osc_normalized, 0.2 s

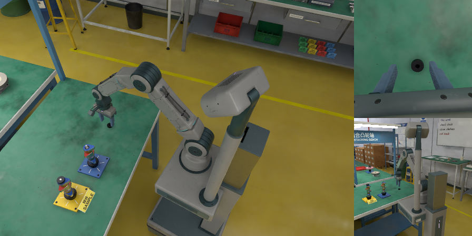R 582 25 74, -1 6 -100, 100 -1 -1, 58. Base. Camera -97 639 1221, 25 -57 -79, -88 -46 6

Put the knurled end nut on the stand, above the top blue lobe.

[0.031, -0.053, -0.050, -0.063, 0.001, 0.049, -0.06, 0.000, 0.000, 0.000]
